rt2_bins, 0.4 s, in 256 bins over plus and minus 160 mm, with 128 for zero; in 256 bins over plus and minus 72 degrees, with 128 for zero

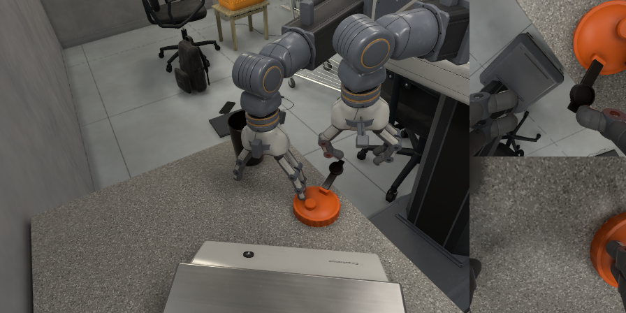R 585 -34 39, -1 5 -100, -56 83 4, 126, tips 0 -75 146, 12 65 149, -12 71 148. L 443 60 98, -15 -4 -99, 72 -69 -8, 52, tips 0 34 133, 12 -35 136, -12 -35 136. Camera 859 412 569, -32 -69 -65, -86 50 -11

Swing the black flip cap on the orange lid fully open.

0 143 90 151 134 137 100 30 128 136 129 128 132 125 128 129 126 184 126 120 130 117 89 29 128 149 133 128 112 130 128 112 130
